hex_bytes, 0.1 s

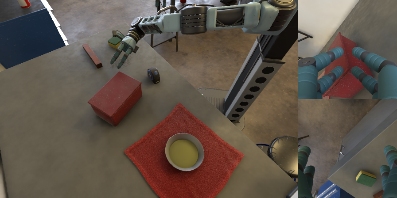R 52 447 937, 0 100 0, -20 0 -98, 112, tips 19 -66 131, 19 66 131, -19 66 131, -19 -66 131. L -168 557 593, -48 26 -84, -35 82 45, 12, tips 19 15 131, 19 -14 131, -19 -15 131, -19 15 131. Camera 676, -3 82 57, 100 4 0

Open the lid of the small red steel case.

8008008008008008000008008008008008008008008008008008008007FB7FD834800800800BAB8008B07FD8007457F980075B8018008A5801
